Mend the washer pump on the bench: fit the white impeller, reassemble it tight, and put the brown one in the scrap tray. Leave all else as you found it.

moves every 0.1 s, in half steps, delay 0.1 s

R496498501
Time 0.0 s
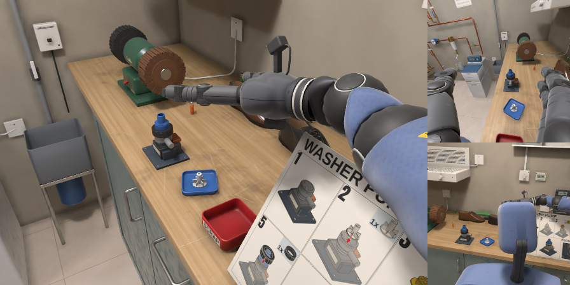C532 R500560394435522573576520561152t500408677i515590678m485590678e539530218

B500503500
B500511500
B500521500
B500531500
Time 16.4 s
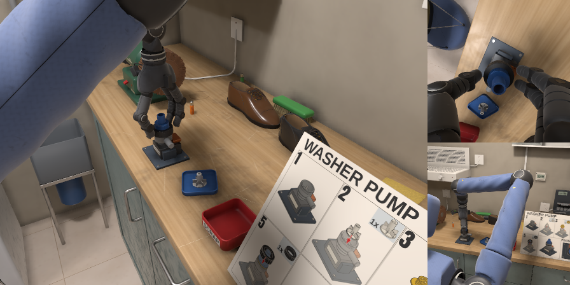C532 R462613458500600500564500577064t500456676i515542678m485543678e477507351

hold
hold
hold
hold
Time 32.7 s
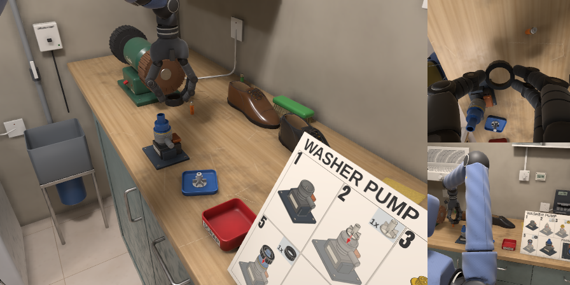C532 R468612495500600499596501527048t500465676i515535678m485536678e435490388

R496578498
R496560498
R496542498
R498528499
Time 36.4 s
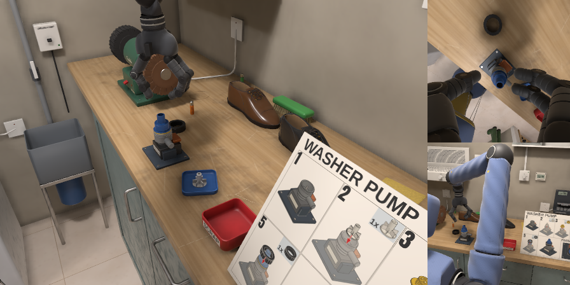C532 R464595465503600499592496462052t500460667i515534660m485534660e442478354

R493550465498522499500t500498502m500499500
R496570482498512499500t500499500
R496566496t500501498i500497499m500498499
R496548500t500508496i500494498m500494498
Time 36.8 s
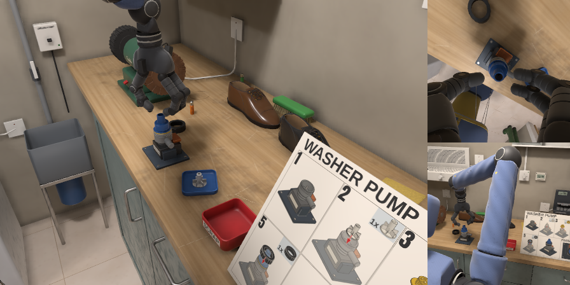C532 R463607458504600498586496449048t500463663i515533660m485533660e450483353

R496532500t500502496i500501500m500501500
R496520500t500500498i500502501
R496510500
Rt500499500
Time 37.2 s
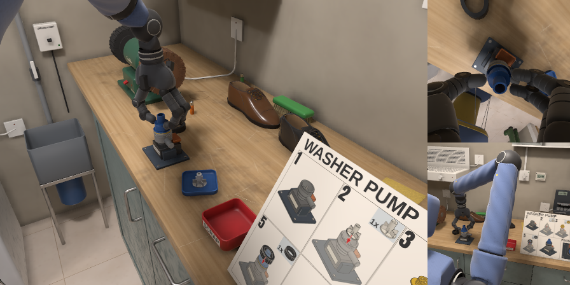C532 R463613458504600498586496449043t500466659i515532660m485532660e453485354

hold
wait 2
Rt500504499i500498500m500498500
Rt500506500i500495500m500490500
Rt500506500
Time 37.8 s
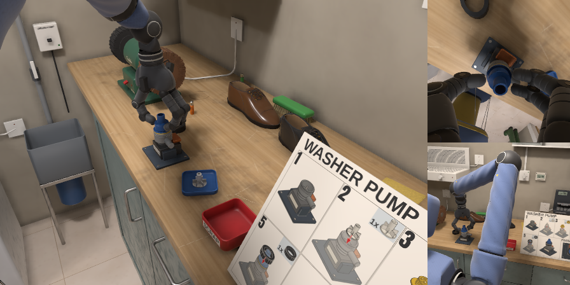C532 R463614458504600498586496449039t500469658i515531660m485530660e453485354

Rt500504500i500495500m500495500
Rt500498500i500495500m500501500
Ri500495500m500501500
Rt500500499i500500499m500498499
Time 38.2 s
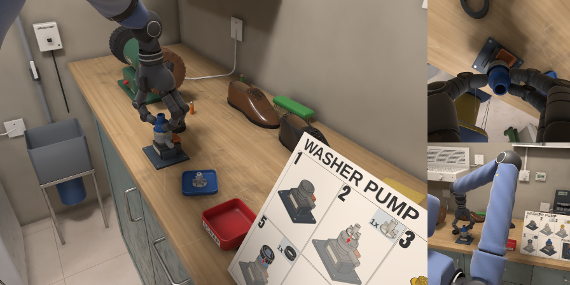C532 R463614458504600498586496449034t500470659i515525660m485527660e453485354

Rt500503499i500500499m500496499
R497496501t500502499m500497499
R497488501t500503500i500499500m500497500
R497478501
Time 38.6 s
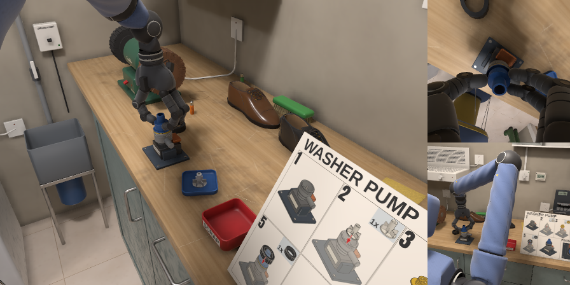C532 R463613458504600498586496449032t500471658i515525659m485525660e452485354

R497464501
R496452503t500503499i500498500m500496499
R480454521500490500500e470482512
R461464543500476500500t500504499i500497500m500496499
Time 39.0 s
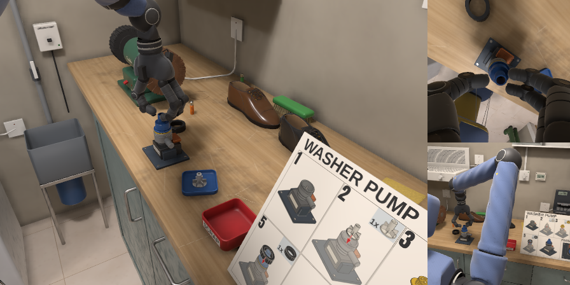C532 R461604460504600499587496451027t500473658i515524659m485522659e448481353

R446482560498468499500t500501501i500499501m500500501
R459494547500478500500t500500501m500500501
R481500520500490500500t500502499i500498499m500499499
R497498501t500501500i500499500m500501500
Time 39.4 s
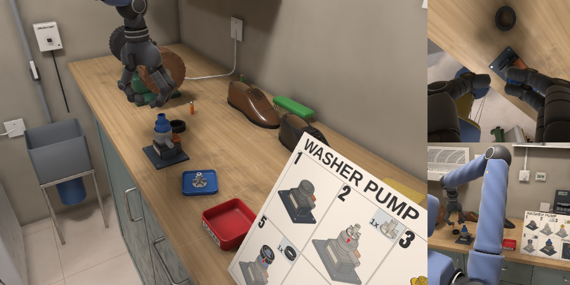C532 R454602469504600498594495466024t500475658i515523660m485521660e442480360

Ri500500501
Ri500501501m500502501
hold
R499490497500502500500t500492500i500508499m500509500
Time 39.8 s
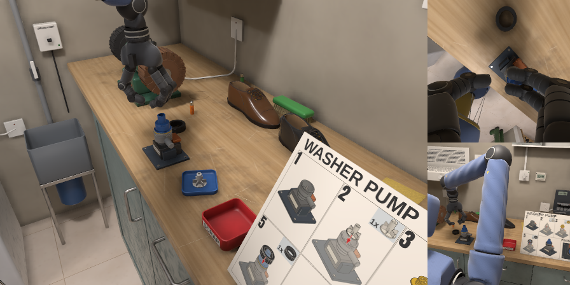C532 R454602469504600499594496466024t500476658i515522661m485522660e442480360

R507478490500506500500t500489501i500511500m500511500
R519476476500514500500t500491501i500509500
R531486460500522500500t500496500
R533512456500524500500
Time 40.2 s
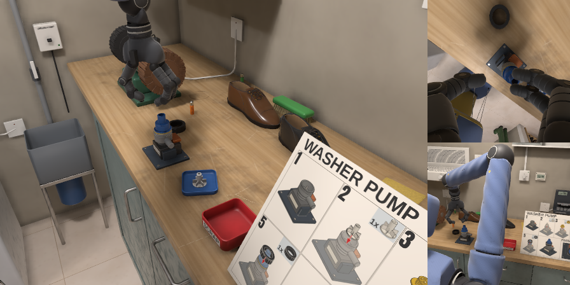C532 R458598463504600499590496457044t500466659i515532660m485532660e443479354

R526546466498518499500
R516560481498510499500
R503554495
R496538498
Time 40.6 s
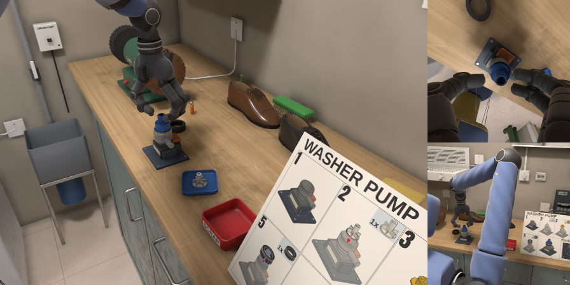C532 R463610459503600498586496449045t500466659i515533660m485533660e451484353

R496528500
R497518501
R497506501500502500500
hold
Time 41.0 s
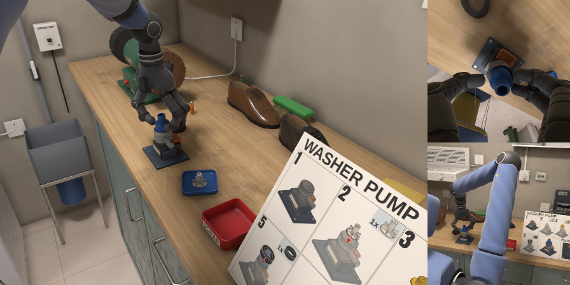C532 R463614458503600498586496449045t500466659i515533660m485533660e453485355

hold
hold
Rt500506500i500495500m500492500
Rt500510500m500490500
Rt500507500i500495500m500495500
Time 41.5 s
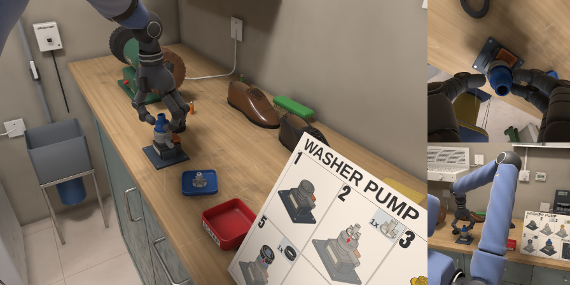C532 R462614458503600498586496448035t500471659i515529660m485528660e453485355

Ri500495500m500495500
Rt500497500i500495500m500500499
Rt500498499i500499499m500498499
Rt500501498i500499499m500498499
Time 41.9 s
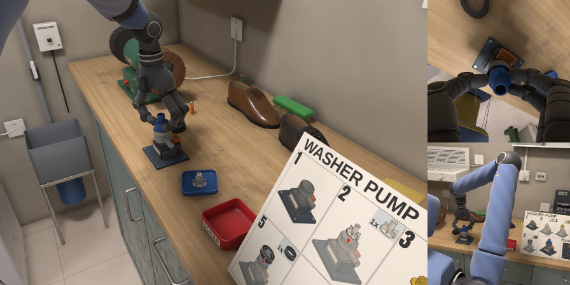C532 R462614458503600498586496448033t500470659i515526660m485526660e453485354

Rt500505498i500499499m500497499
R497492501t500502499i500500499m500498499
R497482501t500502499i500499499
R497468501
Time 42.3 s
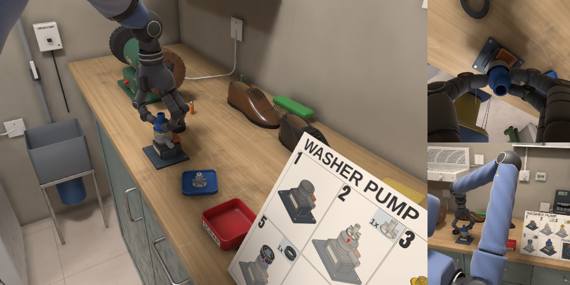C532 R463612458503600498586496448032t500472658i515526660m485525660e453485354

R496454500t500504499i500497499m500497499e478482491
R484452514500492500500
R466460537500480500500m500496499
R451478558500470500500
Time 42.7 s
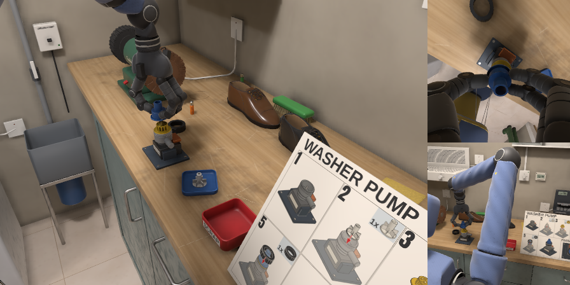C532 R459603462504600498589496455031t500472658i515526659m485525660e446481355

R442494567500466500500
R439506568500464500500t500504499i500496499m500495499
R438516565500464500500
R443534561500468500500
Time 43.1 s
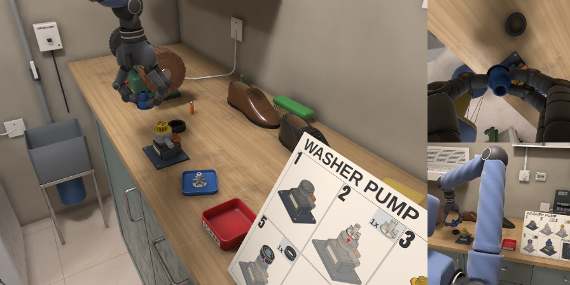C532 R447605476504600499598496480030t500472658i515525659m485525660e439481368

R452560552502472501500t500505498m500495498
R469582536502480501500
R485594517e524540546
R494590504503498499500
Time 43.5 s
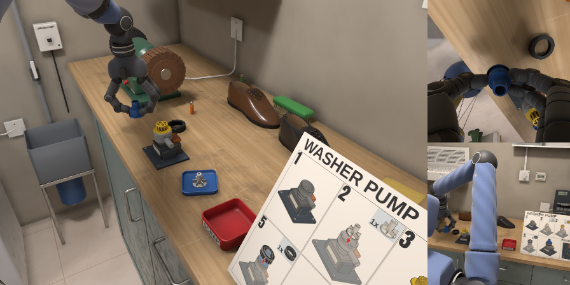C532 R440621484504600499600496494030t500472658i515525659m485524660e439488380

R495574497
R496554498
R498538499
R498522499
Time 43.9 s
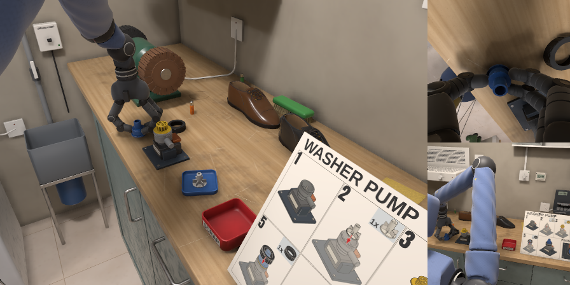C532 R440635484504600500600496494030t500472658i515525659m485524660e444494385

hold
hold
hold
hold
Rt500503499i500498499m500497499
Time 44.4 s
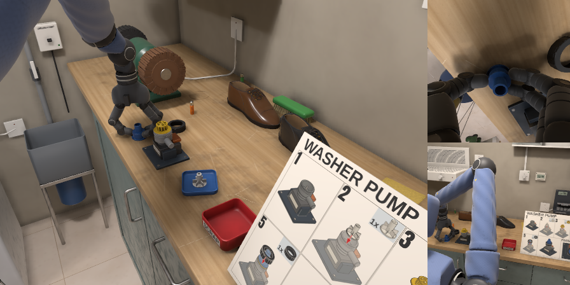C532 R439636484504600500600496494030t500472658i515525659m485525660e444494385

Rt500500501i500499500m500499500
Rt500498500i500502500m500502500
Rt500497500i500503500m500503500
Rt500496500i500504500m500504500
Rt500496500i500504500m500504500
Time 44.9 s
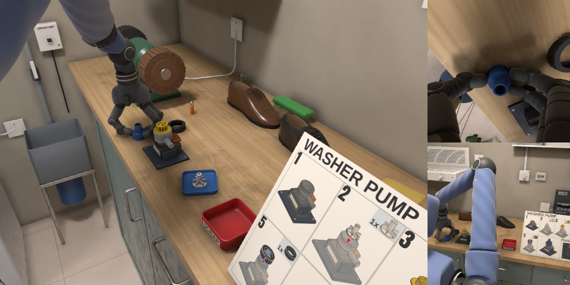C532 R440636484504600500600496494036t500469658i515528660m485527660e444494385

Rt500498500m500504500
Ri500502500
hold
hold
R497488501
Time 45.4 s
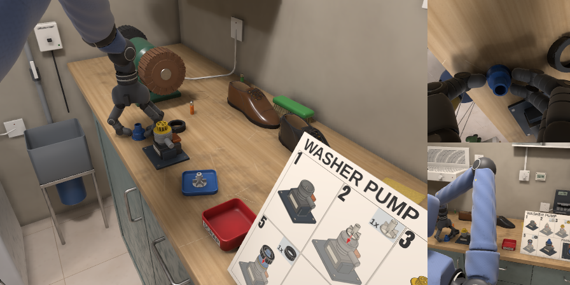C532 R440636484504600500600496494042t500467658i515531660m485531660e444494385

R497472501
R498448499
R498426499
R500410500
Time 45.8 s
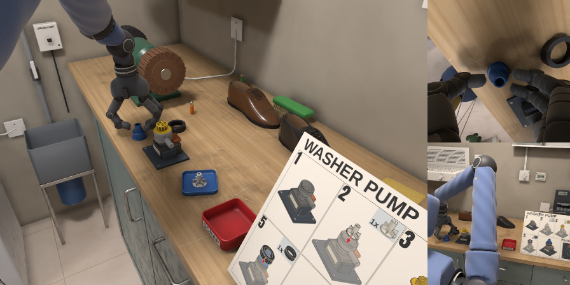C532 R440626484504600500600496494042t500467658i515531660m485531660e441490381

R502404496500502500500
R512412484500510500500
R529428465497520501500
R543452450497526501500
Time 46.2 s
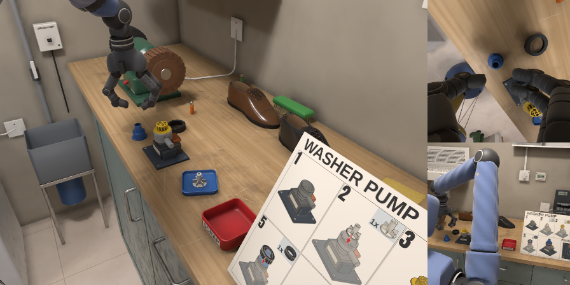C532 R443607480504600500599496487042t500467658i515531660m485531660e438482371

R549476442500530500500e521490448
R554492437500534500500
R552496436498534499500
R547506441498532499500
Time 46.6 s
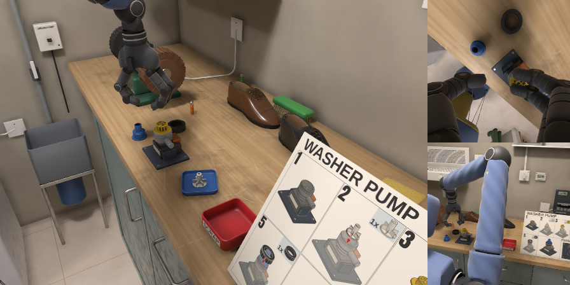C532 R455604467504600499593496463042t500467658i515531660m485531660e444481358

R544518448498530499500
R532530462498522499500
R514538480498510499500
R500536496
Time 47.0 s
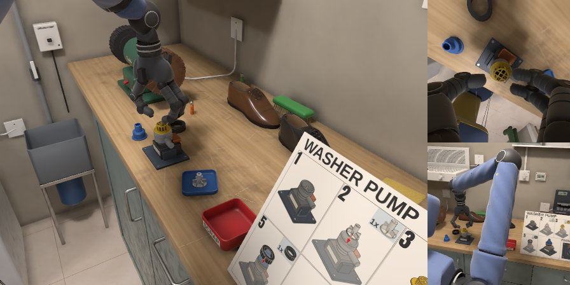C532 R462610458503600498586496449042t500467658i515531660m485531660e452484353

R497530501
R497518501
hold
hold
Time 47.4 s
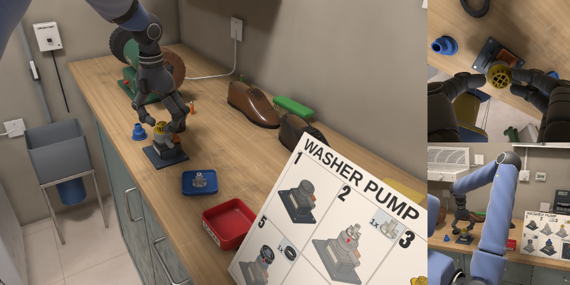C532 R462615458504600498586496449042t500467658i515531660m485531660e454486355

hold
R497498501
Rt500510500i500492500m500491500
R497500501t500513500i500488500m500488500
Rt500512500i500488500m500488500
Rt500498500i500500499m500500499
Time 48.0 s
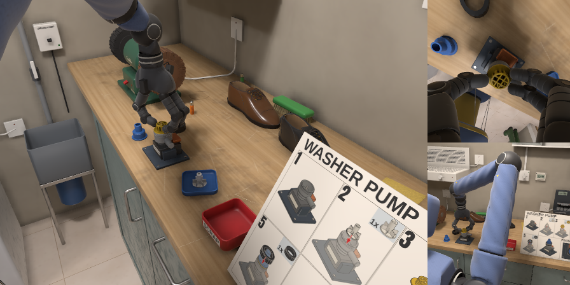C532 R462615458504600498586496449024t500477658i515523660m485523660e454486355

Rt500498499i500500499m500501499
R497500501t500501497i500499498m500499498
Rt500505498i500496499m500496499
Ri500496499m500495499
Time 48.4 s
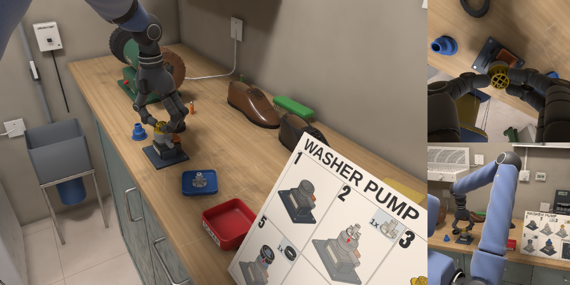C532 R462616458504600498586496449024t500476657i515523659m485523659e454486355

Rt500504499i500496499
Rt500504499i500496499
hold
Ri500496499m500496499
Rt500505498m500496498
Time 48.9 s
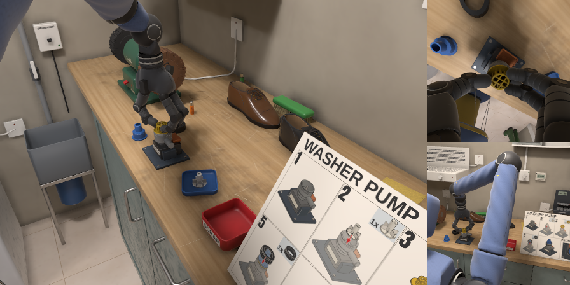C532 R462615458504600498586496449022t500477658i515522660m485521660e454486355

hold
R497492501
R497480501
R497468501
R500458500500502500500
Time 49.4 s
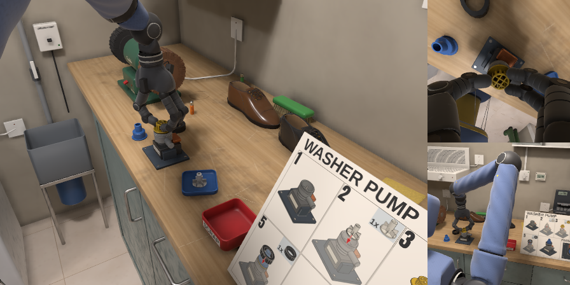C532 R462613458504600498586496449022t500477658i515522660m485521660e452485354

R520460501500504500500
R555472503500508500500e497498501
R581486504500512500500
R593498506500514500500
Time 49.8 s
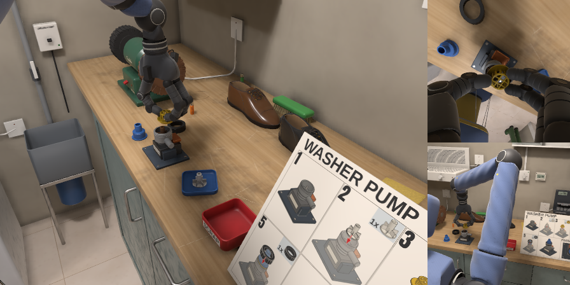C532 R471606459503600498584496445022t500477658i515522660m485521660e452484353

R597506503500514500500
R597510503499514497500e547542517
R588522503499512497500e558552518
R574548503499512497500e570568517
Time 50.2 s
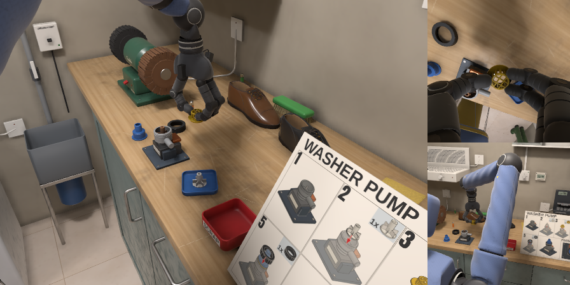C532 R492608460502600498577497437022t500477658i515522660m485521660e461492356

R553570502499508497500e564568514
R529586501499504497500e551558514
R508580502
R497564501501500498500
